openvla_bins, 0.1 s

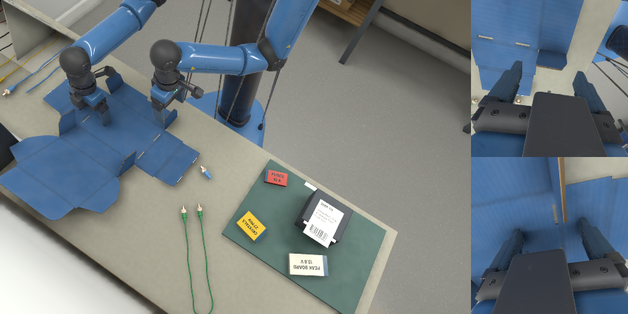R -450 -139 1027, -17 47 86, -84 -53 13, 92. L -198 -146 974, -14 43 89, 53 -73 43, 85. Base. Camera 1754, 13 -43 -89

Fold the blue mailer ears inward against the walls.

128 128 128 128 128 128 251 126 133 137 128 128 128 230 128 128 128
